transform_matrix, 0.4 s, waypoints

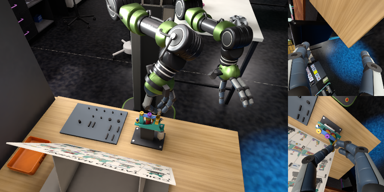R 546 136 1056, -4 5 -100, -60 79 6, 9, tips 0 -15 145, 12 9 145, -12 13 146. L 413 404 1008, 61 33 -72, -63 -34 -69, 126, tips 0 75 145, 12 -74 147, -12 -74 147. Base. Camera 952 165 1533, -68 -13 -72, -20 98 1
right matrix: -0.796 -0.604 -0.036 0.546 -0.605 0.795 0.048 0.136 0.000 0.060 -0.998 1.056; gripper: 0.009; thumb: 0.000 -0.015 0.145; index: 0.012 0.009 0.145; middle: -0.012 0.013 0.146
left matrix: 0.478 -0.632 0.609 0.413 -0.878 -0.343 0.334 0.404 -0.002 -0.695 -0.719 1.008; gripper: 0.126; thumb: 0.000 0.075 0.145; index: 0.012 -0.074 0.147; middle: -0.012 -0.074 0.147
base: 0.000 0.000 0.000

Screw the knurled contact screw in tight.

right matrix: 0.182 -0.982 -0.052 0.547 -0.983 -0.182 -0.012 0.137 0.002 0.054 -0.999 1.056; gripper: 0.004; thumb: 0.000 -0.011 0.145; index: 0.012 0.008 0.146; middle: -0.012 0.010 0.147
left matrix: 0.479 -0.632 0.609 0.413 -0.878 -0.342 0.334 0.404 -0.003 -0.695 -0.719 1.008
